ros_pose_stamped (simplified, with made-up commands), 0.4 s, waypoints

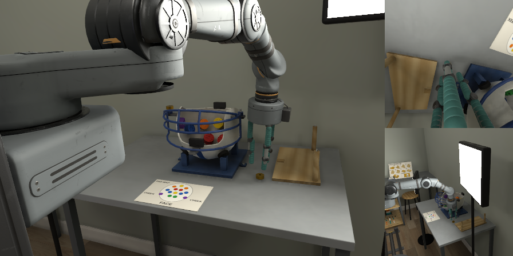R 650 -204 64, 7 9 -99, -86 52 -1, 42. Base. Camera -197 -344 437, 88 38 -29, 38 -92 -7
pose: {position: {x: 0.6501, y: -0.2036, z: 0.0641}, orientation: {x: -0.491, y: 0.869, z: 0.021, w: 0.050}}
gripper: {position: 0.0420}
base: {forward: 0.0000, left: 0.0000, turn_left: 0.000}

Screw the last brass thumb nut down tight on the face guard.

pose: {position: {x: 0.6511, y: -0.2002, z: 0.0218}, orientation: {x: -0.493, y: 0.869, z: 0.008, w: 0.042}}
